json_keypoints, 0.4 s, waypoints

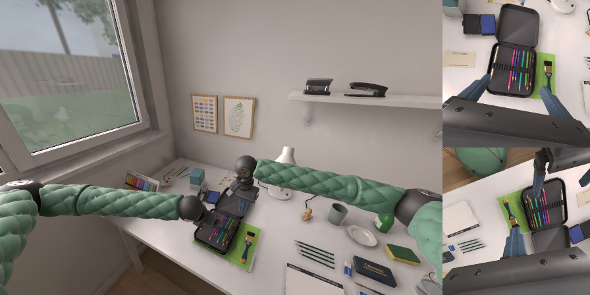R 652 -9 262, -3 1 -100, 39 92 0, 0. L 641 130 190, 51 -21 -83, -39 -92 0, 104. Base. Camera 155 11 789, 89 13 -43, 14 -99 0
{"right": {"points": [655.6, -10.4, 382.2, 647.7, -17.9, 262.3, 655.6, 0.5, 262.3]}, "left": {"points": [579.4, 155.7, 289.9, 616.8, 73.5, 189.6, 664.5, 187.5, 190.0]}, "base": [0.0, 0.0, 0.000]}

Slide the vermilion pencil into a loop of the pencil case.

{"right": {"points": [655.5, -8.6, 382.4, 647.6, -16.1, 262.5, 655.5, 2.3, 262.5]}, "left": {"points": [579.2, 157.3, 289.9, 616.7, 75.1, 189.6, 664.3, 189.1, 190.0]}, "base": [5.5, 83.1, -0.151]}
